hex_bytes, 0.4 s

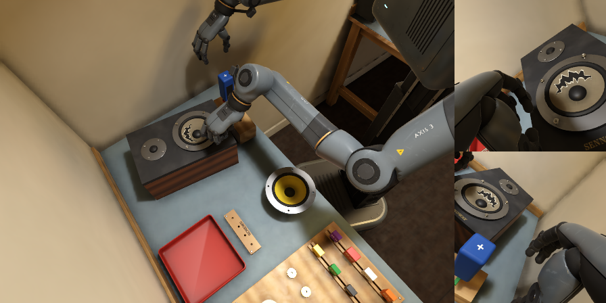R -99 673 746, 0 100 0, -86 0 -50, 65, tips 17 6 124, 27 87 125, 6 87 125, -16 88 121. L -88 731 460, -7 100 0, 84 6 54, 11, tips 17 -27 108, 26 -65 109, 6 -44 74, -13 -41 67. Base. Camera 928, -7 87 48, 100 9 0

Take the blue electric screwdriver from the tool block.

80080080080080080053E8008008008008008008008008008008008006947ED6D78D58B1B6EE28800800800800800800800800800800800800800800800
